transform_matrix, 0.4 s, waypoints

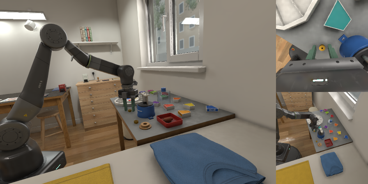R 507 295 17, 0 0 -100, 94 -34 0, 40. Camera 652 -452 280, -11 97 -21, 99 10 -8
matrix: 0.338 0.941 0.000 0.507 0.941 -0.338 0.001 0.295 0.001 0.000 -1.000 0.017; gripper: 0.040

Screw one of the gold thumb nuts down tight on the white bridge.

matrix: 0.338 0.941 0.000 0.507 0.941 -0.338 0.001 0.295 0.001 -0.001 -1.000 0.017; gripper: 0.000
